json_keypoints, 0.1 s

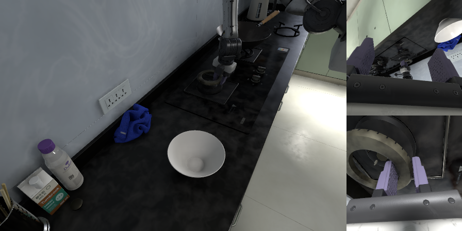R 99 -536 80, -2 -16 -99, 8 98 -16, 29. L 450 -16 266, -6 -45 -89, 63 -71 32, 94. Base. Camera 901 -256 630, -59 -42 -69, -54 84 -5
{"right": {"points": [102.0, -516.8, 197.9, 97.3, -560.2, 83.5, 101.4, -512.4, 75.6]}, "left": {"points": [457.0, 38.3, 372.8, 485.9, -56.3, 284.1, 414.2, 24.5, 247.8]}, "base": [0.0, 0.0, 0.000]}

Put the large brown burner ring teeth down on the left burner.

{"right": {"points": [99.3, -517.6, 181.2, 96.2, -546.7, 64.3, 98.0, -526.1, 61.0]}, "left": {"points": [457.1, 38.2, 372.9, 486.0, -56.4, 284.2, 414.3, 24.4, 247.9]}}
